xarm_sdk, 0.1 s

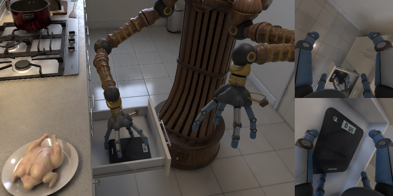R 765 -27 669, 19 45 -87, 88 31 35, 195, tips 0 -111 178, 110 0 179, 0 110 179, -114 0 177. L 762 433 1047, 40 11 -91, 75 52 40, 195, tips 0 110 179, 110 0 179, 0 -110 179, -110 0 179. Camera 1518 565 1760, -66 -41 -63, -55 83 3
right.set_servo_cartesian([764.7, -26.8, 668.6, 158.2, -19.8, 117.0])
right.set_gripper_position(850)
right.move_thumb(0.0, -111.3, 178.2)
right.move_index(110.0, 0.3, 178.6)
right.move_middle(-0.2, 109.8, 178.8)
right.move_ring(-114.0, 0.0, 177.2)
left.set_servo_cartesian([762.1, 433.3, 1046.5, 156.2, 7.4, 121.7])
left.set_gripper_position(850)
left.move_thumb(0.0, 109.8, 178.8)
left.move_index(109.9, 0.0, 178.8)
left.move_middle(0.0, -109.8, 178.8)
left.move_ring(-109.8, 0.0, 178.8)

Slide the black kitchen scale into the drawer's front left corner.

right.set_servo_cartesian([764.2, -12.5, 669.9, 156.9, -21.1, 118.0])
right.set_gripper_position(849)
right.move_thumb(0.0, -109.3, 178.8)
right.move_index(109.7, 0.3, 178.7)
right.move_middle(-0.3, 109.7, 178.8)
right.move_ring(-108.6, 0.0, 179.4)
left.set_servo_cartesian([762.4, 434.5, 1045.9, 156.2, 7.3, 121.7])
left.move_middle(0.0, -109.9, 178.8)
